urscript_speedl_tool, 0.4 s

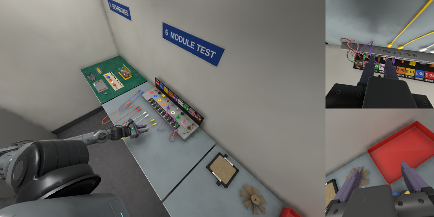R 500 575 -217, 71 67 20, 27 0 -96, 94. L -125 726 339, 77 50 40, -46 -1 89, 25. Base. Head 50 55. Camera 800, 0 82 58, 100 0 0

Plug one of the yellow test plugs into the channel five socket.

speedl(in_tool([0.000, 0.000, 0.000, 0.00, 0.00, 0.00]), a=5) # right
rq_move(0) # right
speedl(in_tool([0.000, 0.000, 0.000, 0.00, 0.00, 0.00]), a=5) # left
rq_move(187) # left
set_base([0.055, 0.079, 0.000])
set_head([0.00, 0.00])
